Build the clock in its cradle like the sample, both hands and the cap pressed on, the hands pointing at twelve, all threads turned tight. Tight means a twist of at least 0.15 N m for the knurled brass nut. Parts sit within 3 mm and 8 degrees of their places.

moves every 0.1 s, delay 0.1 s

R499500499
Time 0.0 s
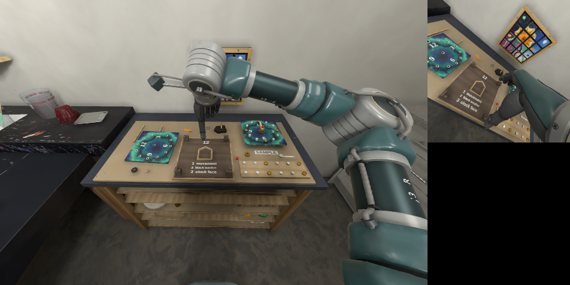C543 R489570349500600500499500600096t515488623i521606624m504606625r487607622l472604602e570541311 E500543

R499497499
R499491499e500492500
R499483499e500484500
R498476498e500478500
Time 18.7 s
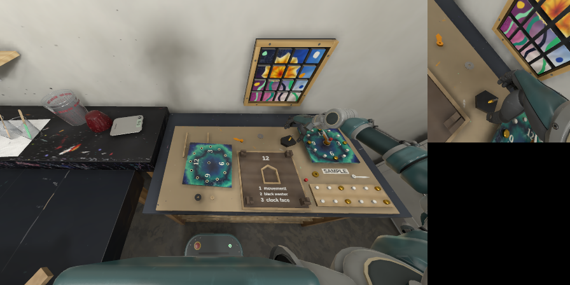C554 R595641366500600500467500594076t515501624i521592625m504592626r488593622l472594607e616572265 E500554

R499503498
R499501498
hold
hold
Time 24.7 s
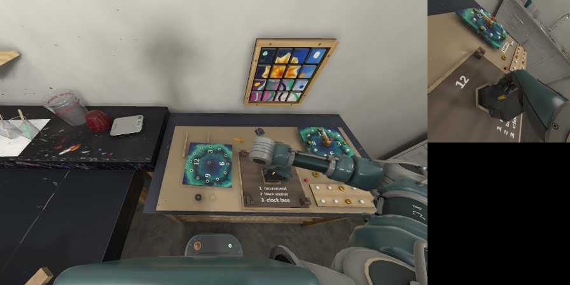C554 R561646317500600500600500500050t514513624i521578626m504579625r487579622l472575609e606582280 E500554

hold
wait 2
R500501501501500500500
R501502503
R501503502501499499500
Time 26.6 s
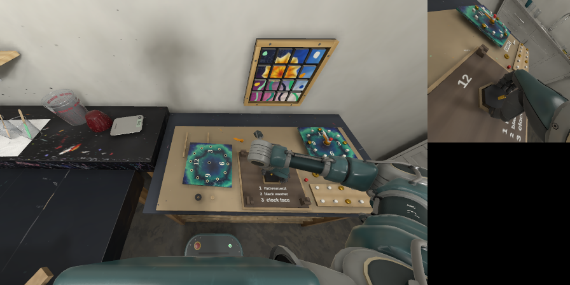C554 R561650318501600501600499501050t514513624i521578626m504579625r488579621l472575609e605583280 E500554

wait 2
Rt500515498i500492499m500496499r500498500
R500499499t500501500i500499500m500499500r500499500
Rt500499500i500501500m500501500r500501500l500501500
Rt500499500i500502500m500502500r500502500l500502500
Rt500499500i500502500m500503500r500503500l500503500
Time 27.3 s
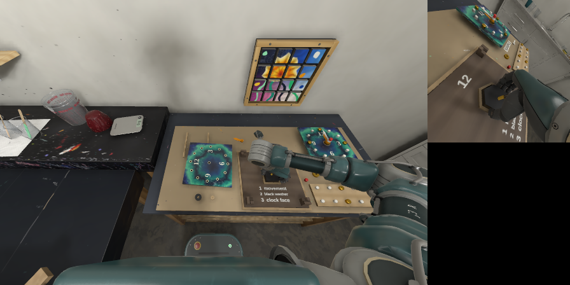C554 R561650318501600501600499501054t514511624i521580626m504580625r488580621l472576609e605583280 E500554

Rt500498500i500503500m500503500r500503500l500503500
Rt500496500i500505500m500505500r500505500l501507500
Rt500497500i500504500m500503500l501508500
Rt501499500r500502500
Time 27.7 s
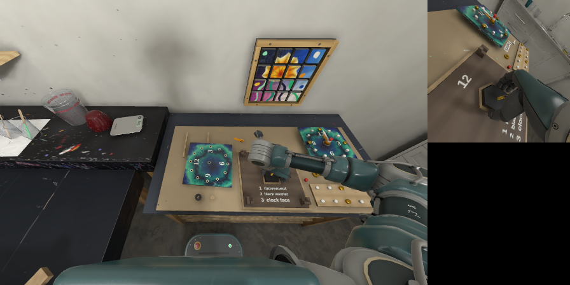C554 R561650318501600501600499501062t514507625i521585626m504585625r487585621l473584609e605583280 E500554

Rl500503500
Rl500502500
Rt500501500
R499498499
R499494499
R499488499
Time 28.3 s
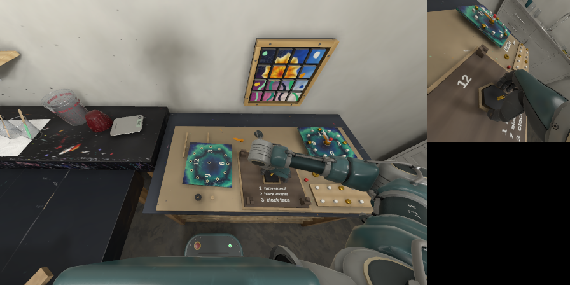C554 R561649318501600501600499501062t515508624i521585626m504585625r487586621l473588609e606583279 E500554

R499481499
R495475500500497500500e503483505
R488471503500490500500e501475512
R478473507500481500500e497478516
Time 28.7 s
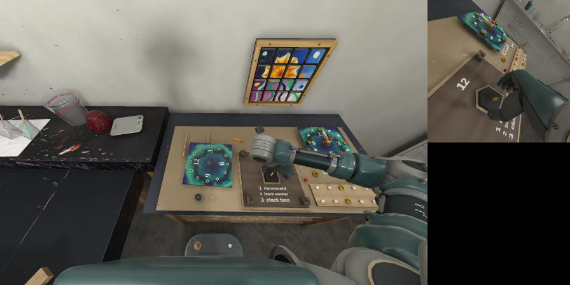C554 R560642318501600501600499504062t515508624i521585626m504585625r487586621l473588609e606580280 E500554

R469479508500472500500e492487516
R462487507500465500500e491495514
R458497505500460500500e490497513
R455504503500457500500e491498512
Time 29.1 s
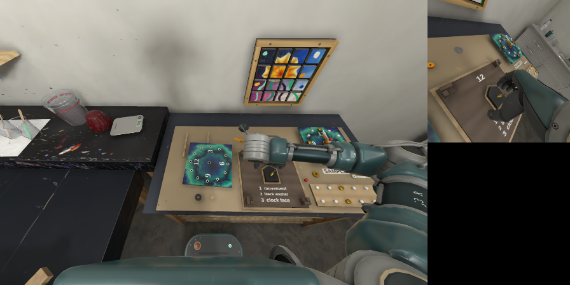C554 R545634322500600501586499551062t515508624i521585626m504585625r487586621l473588609e602574289 E500554

R455507501501455500500e493497509
R456507498501455500500e496497506
R457507495500456501500e497496504
R458506493500456501500e498496502
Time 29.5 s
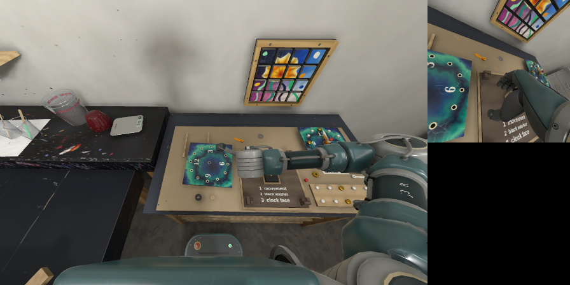C554 R530637322500600501546499589062t515508624i521585626m504585625r487586621l473588609e600573292 E500554

R458506491501456501500e500496501
R459507487501455501500e500494501
R460507485500456501500
R461507482500456500500
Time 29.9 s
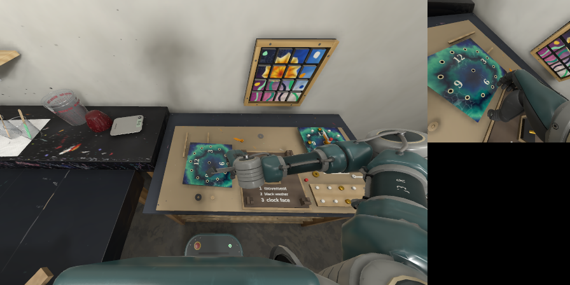C554 R513640318500600501485499599062t515508624i521585626m504585625r487586621l473588609e598571294 E500554

R461507480500456500500e494491509
R462507477500456501500e491488512
R463507474500456501500e484485517
R465507472500457501500
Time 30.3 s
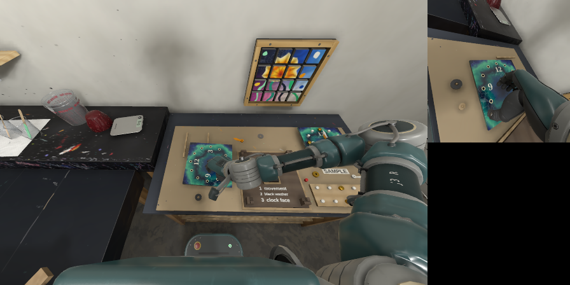C554 R498643310500600501430499571062t515508624i521585626m504585625r487586621l473588609e595568298 E500554

R467506472500459500500
R471506473500463500500
R475506474499469501500
R482505478499476501500e469481518
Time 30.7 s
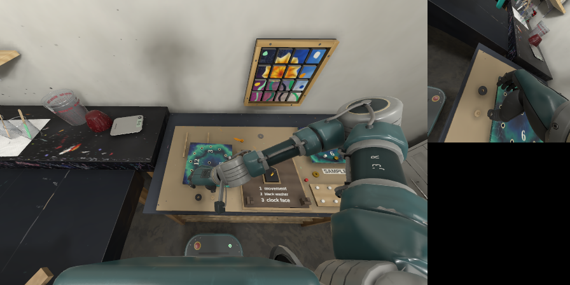C554 R486646298500600501403500522062t515508624i521585626m504585625r487586621l473588609e583561308 E500554

R488504484500483500500e475483514
R492502489500490500500e482490509
Re493497503
R498500498500499500500
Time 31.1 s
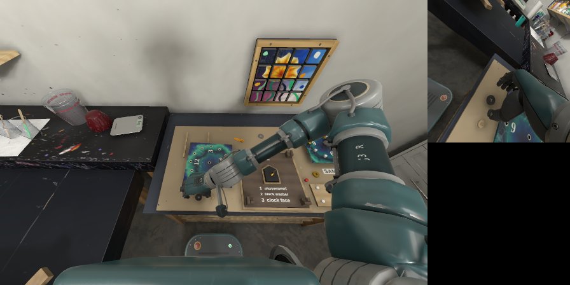C554 R481647292499600501400499501062t515508624i521585626m504585625r487586621l473588609e573555314 E500554

hold
hold
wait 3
R500501499
hold
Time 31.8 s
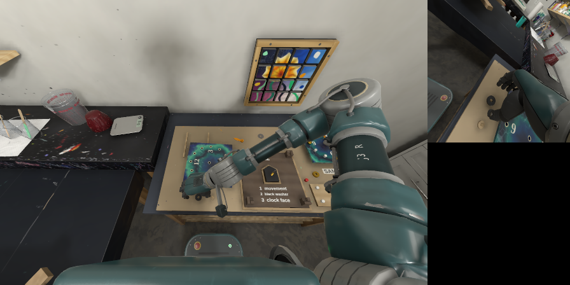C554 R481647293499600501400499500062t515508624i521585626m504585625r487586621l473588609e572555314 E500554

hold
hold
Re503505498
Re511516494
Re518525490
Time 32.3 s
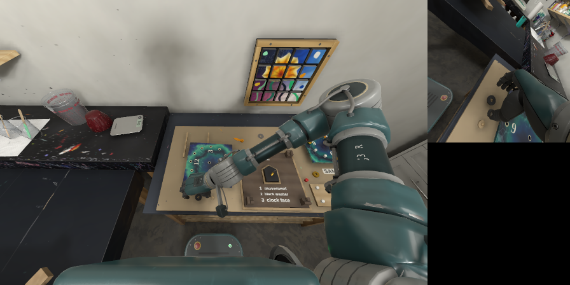C554 R481647293499600501400499501062t515508624i521585626m504585625r487586621l473588609e573555314 E500554

Re520530487
R499500500e519533485
Re519535483
Re517536481
